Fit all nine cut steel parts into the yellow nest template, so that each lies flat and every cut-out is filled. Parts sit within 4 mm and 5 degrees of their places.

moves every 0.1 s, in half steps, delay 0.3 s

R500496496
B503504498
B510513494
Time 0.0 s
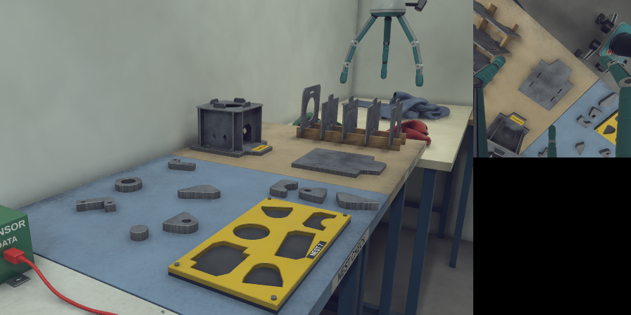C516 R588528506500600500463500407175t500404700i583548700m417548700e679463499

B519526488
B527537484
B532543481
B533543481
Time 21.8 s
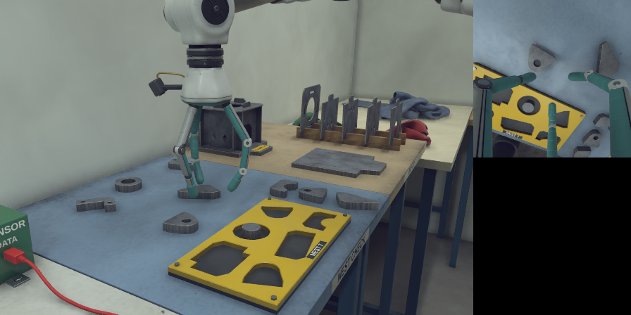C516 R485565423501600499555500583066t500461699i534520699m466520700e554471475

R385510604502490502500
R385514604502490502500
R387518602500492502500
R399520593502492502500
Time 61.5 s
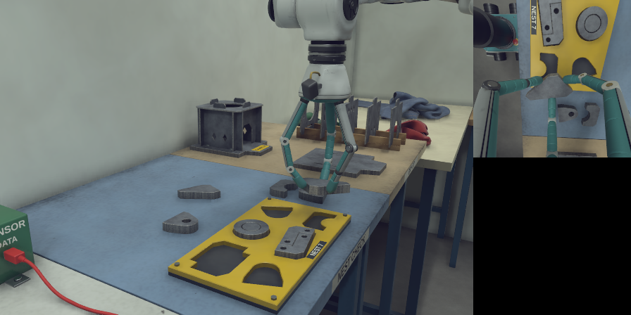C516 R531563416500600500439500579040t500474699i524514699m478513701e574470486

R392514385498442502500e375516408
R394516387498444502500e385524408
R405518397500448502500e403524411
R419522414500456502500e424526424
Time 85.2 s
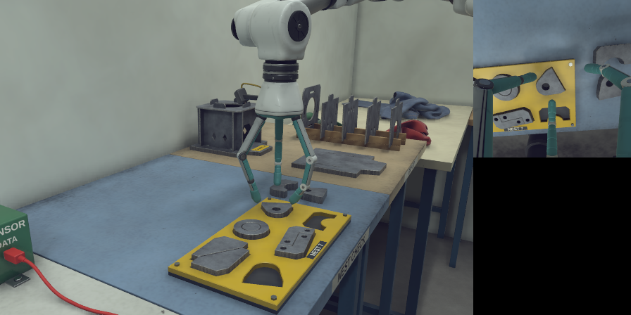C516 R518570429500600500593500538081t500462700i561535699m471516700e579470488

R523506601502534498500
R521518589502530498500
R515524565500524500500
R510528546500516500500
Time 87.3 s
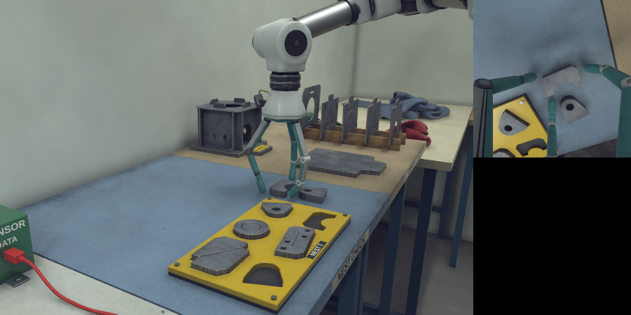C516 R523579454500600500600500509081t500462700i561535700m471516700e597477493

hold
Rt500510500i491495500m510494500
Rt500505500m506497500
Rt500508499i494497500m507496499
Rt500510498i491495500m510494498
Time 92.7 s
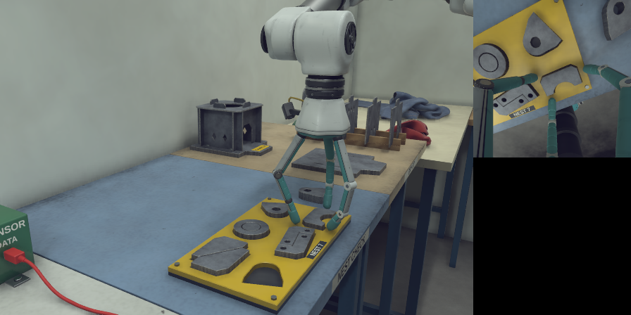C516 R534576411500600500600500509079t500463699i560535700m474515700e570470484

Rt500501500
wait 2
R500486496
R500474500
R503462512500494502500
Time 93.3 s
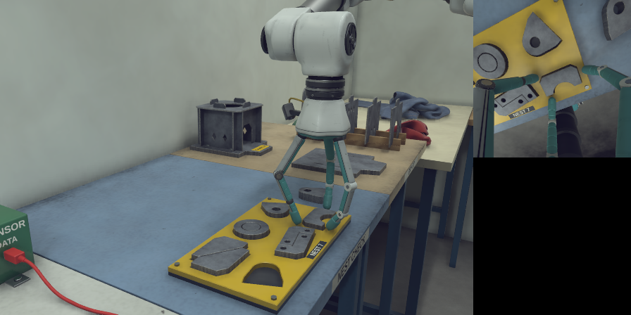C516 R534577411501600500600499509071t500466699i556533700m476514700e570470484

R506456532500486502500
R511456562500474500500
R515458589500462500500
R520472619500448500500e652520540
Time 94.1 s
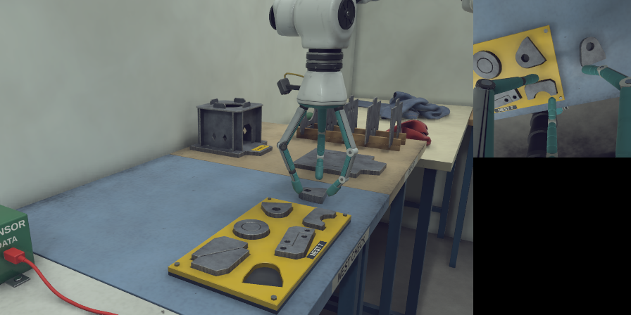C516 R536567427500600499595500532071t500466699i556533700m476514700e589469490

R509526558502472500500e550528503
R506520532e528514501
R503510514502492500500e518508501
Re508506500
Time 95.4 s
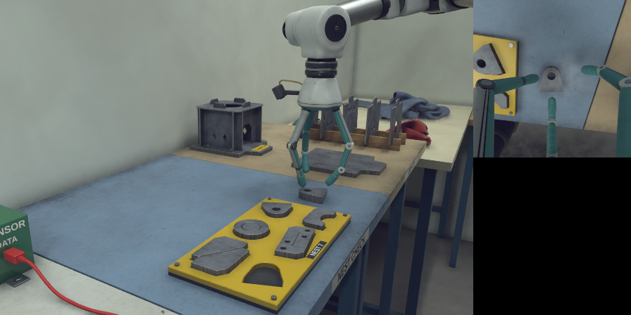C516 R539572449500600500579500561066t500466699i547527700m474515700e612477494

hold
hold
hold
hold
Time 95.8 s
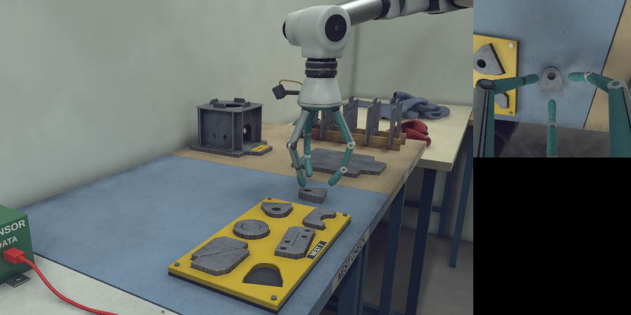C516 R539572449500600500579500561055t500466699i530518700m471516700e612477494

R500506496500498500500
R500516496500496500500
R500526496
R500530496500496500500
R500528496e504524504
R500522496e506528504
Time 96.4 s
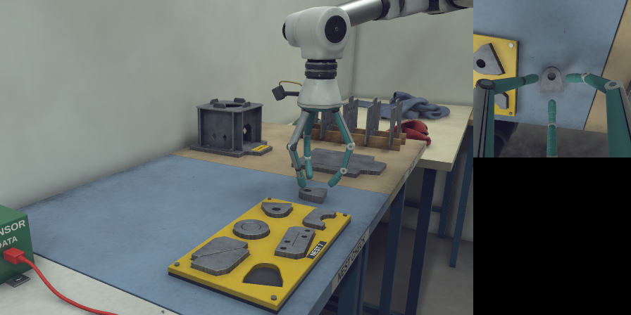C516 R539574449500600500579500562054t500466699i529517700m471516700e611477494

Re506524502
R502504498
hold
hold
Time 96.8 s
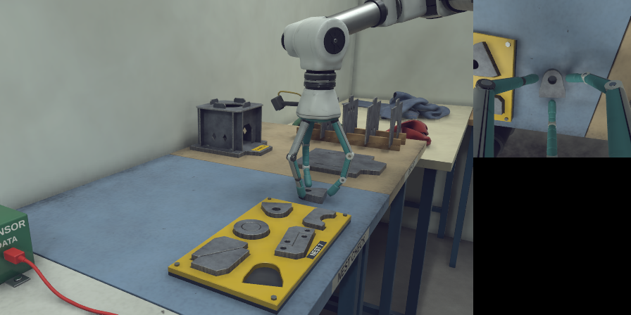C516 R539578449500600500578500563054t500466699i529517700m471516700e610481495

hold
Rt500509501i492495500m508496500
hold
hold
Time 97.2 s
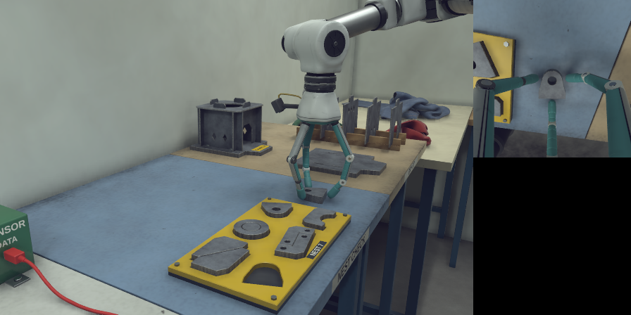C516 R539579449500600500578500563054t500466699i529517700m471516700e611481495

Rt500505499i496497499m505497499
Rt500507498i493496499m507495499
Rt500509497i491494498m509494498
Rt500511496i489493497m511492497
Rt500512496i487492496m513491496
Rt500513497i486491496m514490496
hold
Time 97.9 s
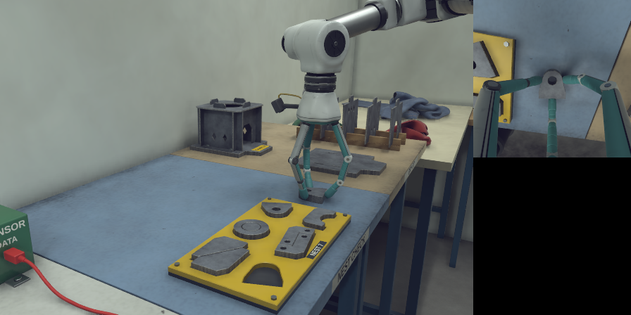C516 R539579449500600500578500563041t500474700i523514700m477514700e611481495

hold
R500490496
R500482496
R500468496
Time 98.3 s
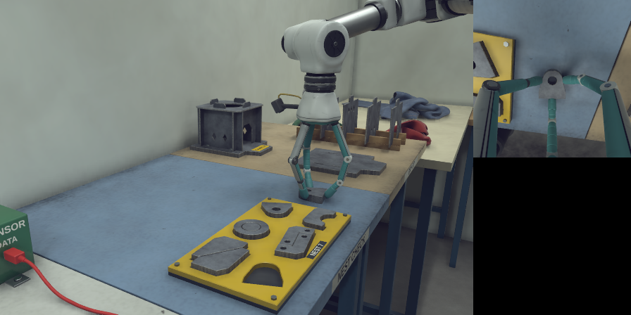C516 R539579449500600500578500563040t500474699i523514700m477513700e611481495

R500458496500502500500
R495454484500508500500
R488450469500514500500
R479452443500526500500e454470494
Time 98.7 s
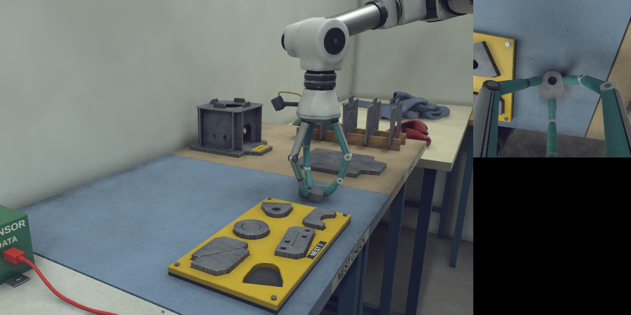C516 R539577449500600500578500563040t500475699i523514700m477513700e611481495

R470454419500538500500
R461458394500552500500
R454464376500562500500
R449470364500568500500e356458463
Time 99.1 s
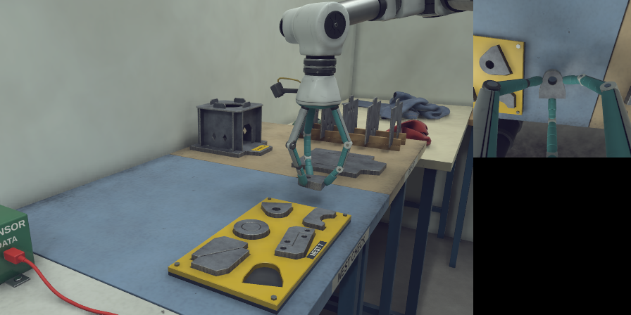C516 R537569444500600500584500555040t500475699i523514700m477513700e605476494

R447478359500570500500e349454450
R447490357500572500500
R447500357500572500500
R447508357498572500500
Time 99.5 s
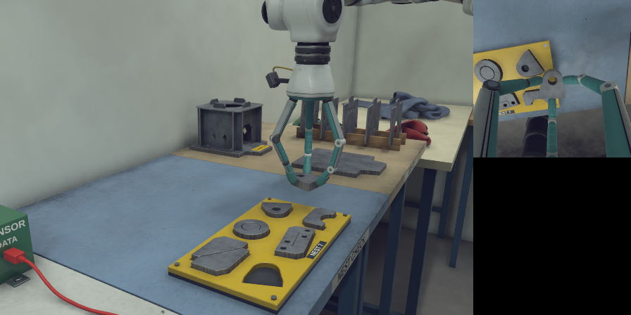C516 R529564425500600500597500524040t500475699i523514700m477513700e581468488

R449512358498572500500e365490411
R447514359498572502500e373492400
R449516360500570500500e380496394
R453520374500564500500e399504401
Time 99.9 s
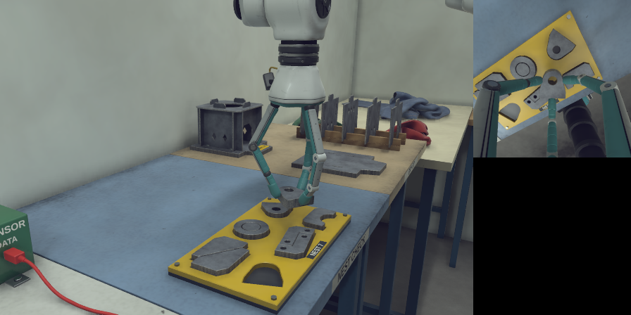C516 R520564402501600500599500485040t500475699i523514700m477513700e556465474

R462522394500554500500e419508412
R472526421498540502500
R481526445498526502500
R490520468498516502500
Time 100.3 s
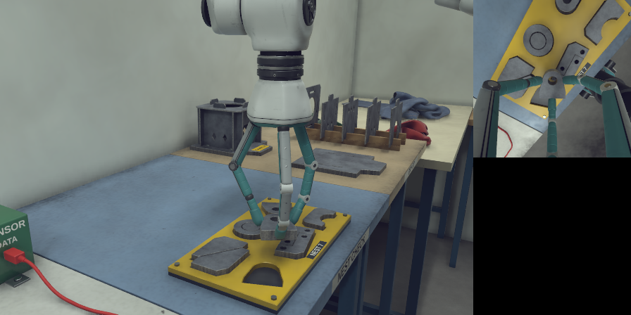C516 R512568381501600501586500449040t500475699i523514700m477513700e537464457

hold
hold
hold
hold
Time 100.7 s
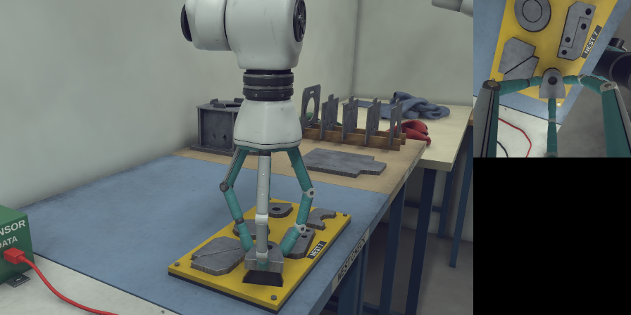C516 R509572372500600500578500437040t500475699i523514700m477513700e532466451

hold
R502500498
R502504500
R502508500
R502512498
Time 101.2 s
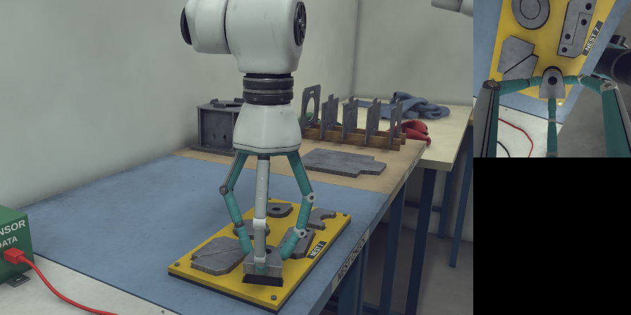C516 R509572372500600499577500436040t500475699i523514700m477513700e532466451

R502512498
R500512498
R500510498
R500510498
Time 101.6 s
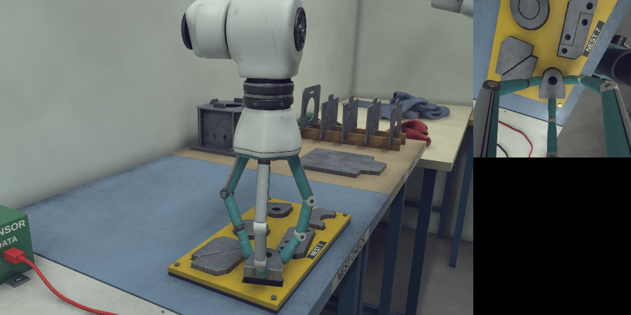C516 R509574372500600499577500436040t500475699i523514700m477513700e532467451

hold
hold
hold
hold
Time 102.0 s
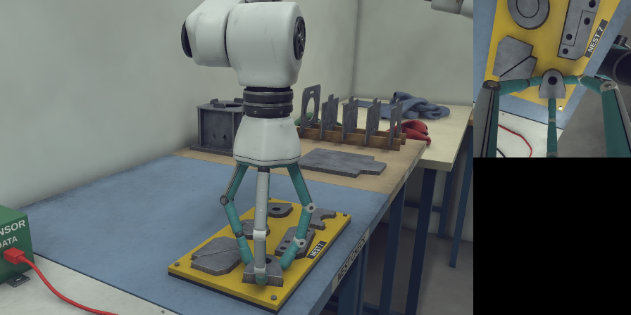C516 R509576372500600499577500436040t500475699i523514700m477513700e531469451

Rt500489500i507504500m493504500
Ri511506500m489506500
Rt500489500i511506500m489507500
Rt500497500i503502500m497502500
R502500498t500502500i497498499m503498499
Rt500504500m505497499
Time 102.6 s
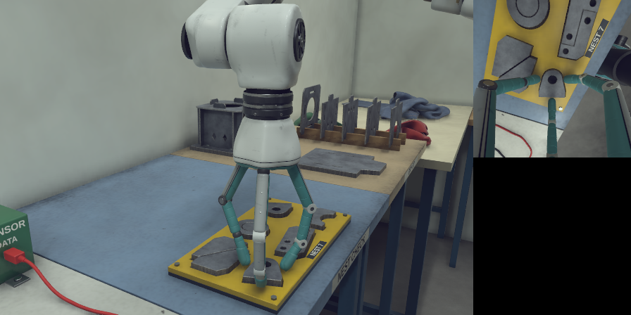C516 R509576372500600499577500436058t500465699i531518700m469518700e531469451

Ri497498500
hold
hold
hold
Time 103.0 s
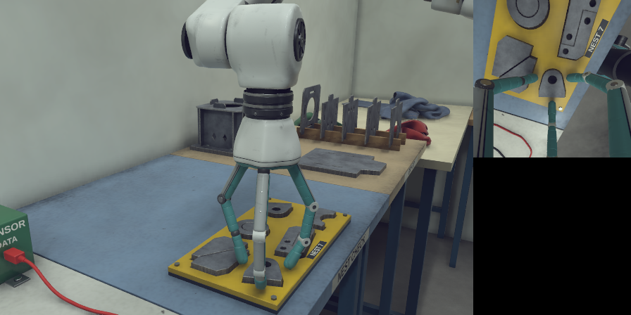C516 R509576372500600499577500436056t500465699i530518699m470517699e531469451

R500486496t500497500i503501500m497502500
R500474496t500491500i508504500m492505500
R500456496t500487500i512507500m488507500
R502442498t500484500i514508500m486508500
R502426498t500484500i515508500m486508500
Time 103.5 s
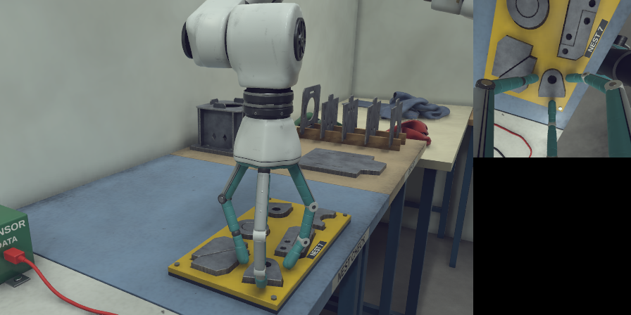C516 R509576372500600499577500436058t500465699i530518700m470518699e531469451

R502412498t500484500i515508500m486508500
R502404498t500488500i511507499m488507500
R502406496t500493500m493504500
R502416498i503502500e524456505
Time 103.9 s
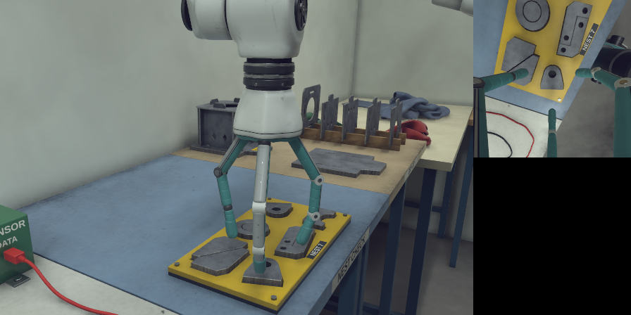C516 R509564372500600499577500436105t500441699i551529700m449529700e534463452

R500430498
R500448496
R500466496
R500480498
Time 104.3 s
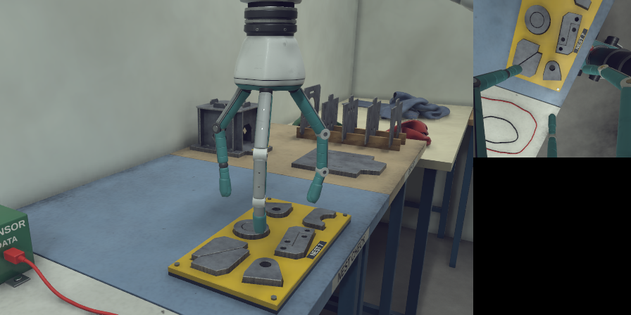C516 R509551372500600500577500436120t500434699i558534700m443533700e538455453

hold
hold
R502498496
hold
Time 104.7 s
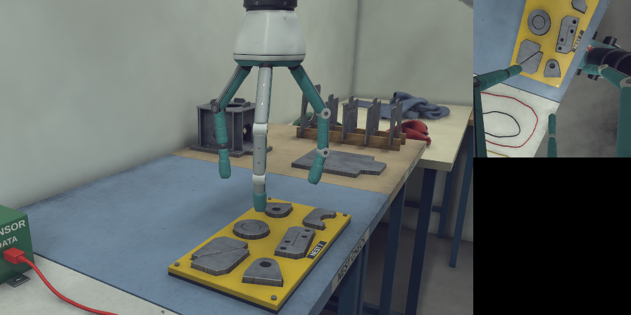C516 R509546372500600500577500436120t500434699i558534700m443533700e539453453

hold
hold
hold
hold
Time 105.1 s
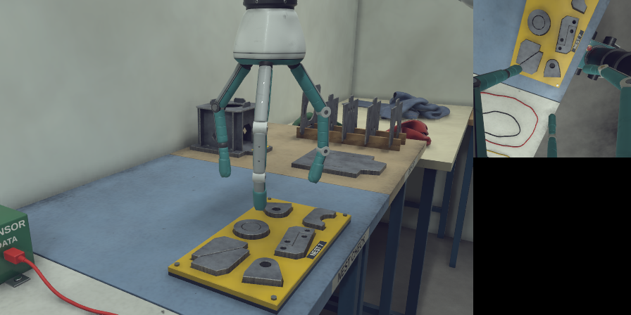C516 R509546372500600500577500436120t500434699i558534700m443533700e539453453

hold
hold
hold
hold
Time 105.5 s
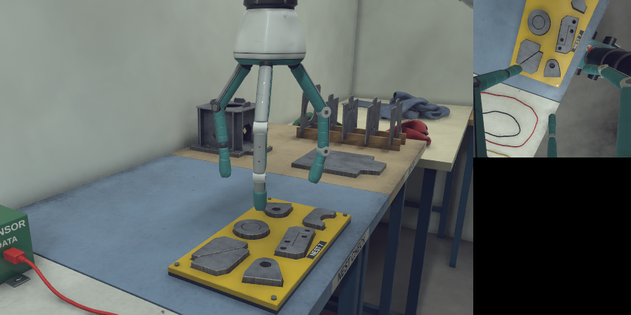C516 R509546372500600500577500436120t500434699i558534700m443533700e539453453

done
